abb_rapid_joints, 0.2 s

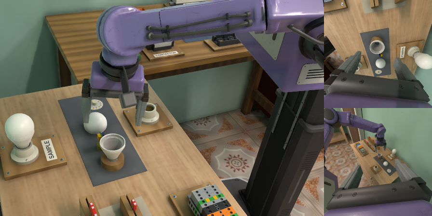R joints 118 62 119 123 97 75 -20, 366 -69 431, 43 76 -48, 90 -36 24, 94. L joints 137 31 30 78 120 81 75, 592 264 138, 5 -14 -99, 99 -15 7, 94. Torso joints 780. Camera 682 852 626, -25 -75 -61, -97 25 9
T_ROB_R: MoveAbsJ [117.6,61.5,119.0,122.9,96.9,75.5,-19.5], vmax, fine, tool0;
T_ROB_R: g_MoveTo 94.0;
T_ROB_L: MoveAbsJ [136.6,30.7,30.0,78.2,120.1,81.4,74.6], vmax, fine, tool0;
T_ROB_L: g_MoveTo 94.0;
Set_torso [780.4];

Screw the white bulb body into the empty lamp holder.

T_ROB_R: MoveAbsJ [117.6,61.5,119.0,123.0,96.9,75.5,-19.5], vmax, fine, tool0;
T_ROB_L: MoveAbsJ [135.0,23.8,26.3,75.9,119.5,82.7,92.9], vmax, fine, tool0;
